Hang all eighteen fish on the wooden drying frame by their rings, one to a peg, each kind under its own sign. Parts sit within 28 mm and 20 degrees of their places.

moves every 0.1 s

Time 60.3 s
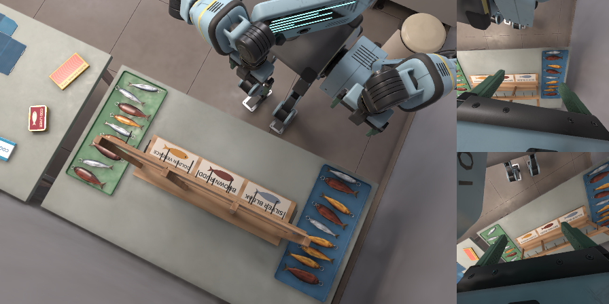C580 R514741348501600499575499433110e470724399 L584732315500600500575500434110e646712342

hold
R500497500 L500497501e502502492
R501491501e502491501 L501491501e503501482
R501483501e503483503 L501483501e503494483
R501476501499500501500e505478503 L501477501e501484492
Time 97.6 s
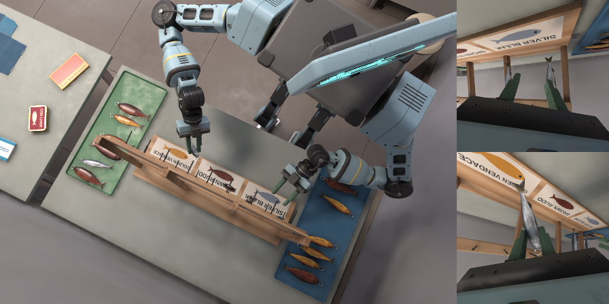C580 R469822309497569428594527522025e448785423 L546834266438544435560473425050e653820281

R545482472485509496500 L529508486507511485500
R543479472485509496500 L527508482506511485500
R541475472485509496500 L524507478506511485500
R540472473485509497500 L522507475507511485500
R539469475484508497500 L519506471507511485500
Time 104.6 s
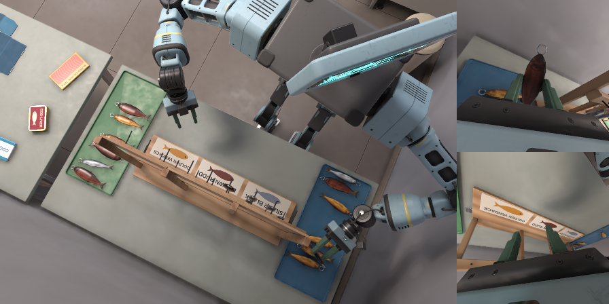C580 R459820338514588455594502533051e454785438 L576826217424523439435462566040e681772267

R464508543511496503500e504471526 L502487517486513501500
R464507544511496503500e509488521 L503487518486513501500
R463507544511497504500 L503486518485514501500
R463507544511498504500 L503487519485514500500
R463506544511498504500 L503487519486513500500
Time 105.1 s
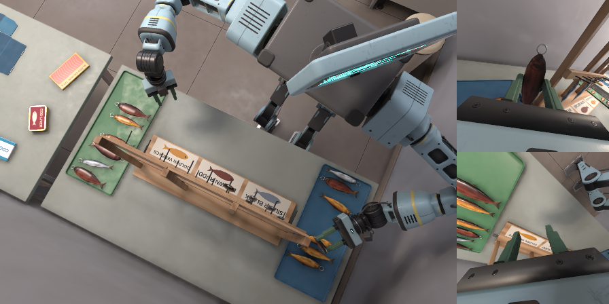C580 R439824362511596474592500539051e458778448 L579819227411508455454482587040e685767270

R462506544512498504500 L502487518487512501500
R461507544512499505500 L502489514490510501500
R462507543511501505500 L502493510493507500500
R464508541511502505500 L502495507495505500500
R466508537510502505500 L501496506496504500500
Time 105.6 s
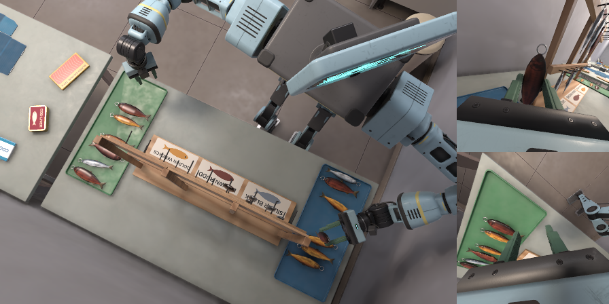C580 R419827384503600493592500540051e461778452 L580815233405501468468496595040e687763271

R473507528508502504500 L501496505496504500500
R482506520505502503500 L501496505497503500500
R491504511503501502500 L500498503498502500500
hold
L500500500
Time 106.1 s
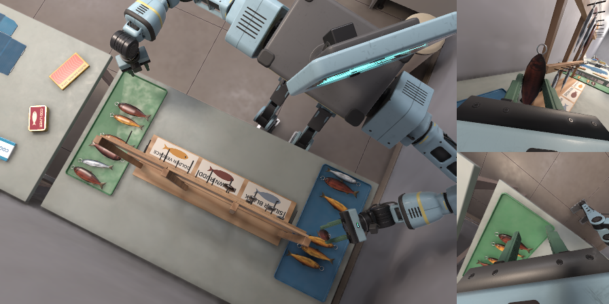C580 R412829392500600500592500538051e461778452 L580814234404500471471500596040e687762271

hold
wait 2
B499499501
B499496505
B498492510
B496488516
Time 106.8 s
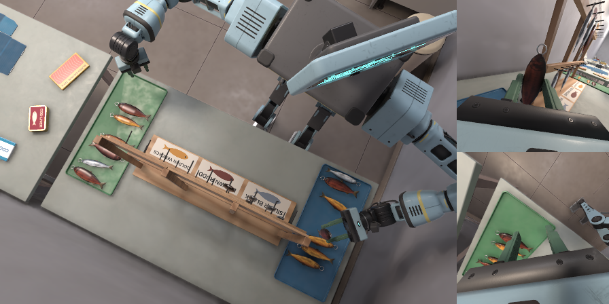C580 R412828391500600500592500539051e459778452 L581814235404500470470500596040e688762274

B495484522
B494480528
B493476533
B493473537
B492470540
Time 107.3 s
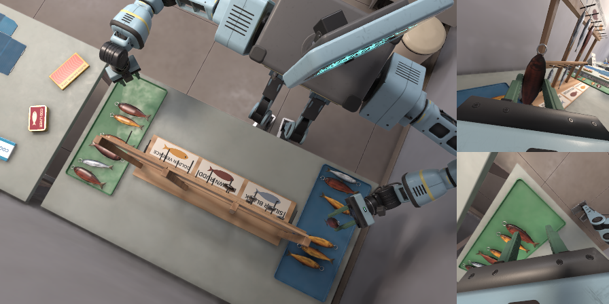C580 R403829381500600500587500550051e443778447 L589814246409500460460500591040e690762296

R499500500 B491467543
B491465546
B491464549
B491463551
B490462551
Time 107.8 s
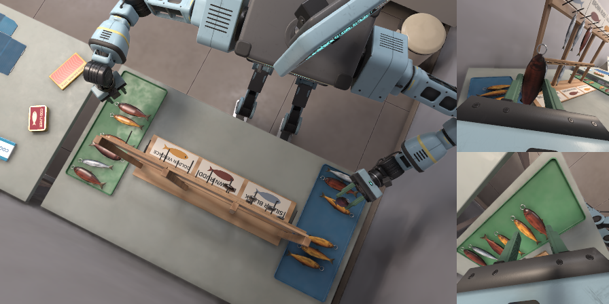C580 R391828363500600500577500564051e419777436 L598814264417500444444500583040e689762332

B490462551
B490463550
B491464550
B491465548
B491467545
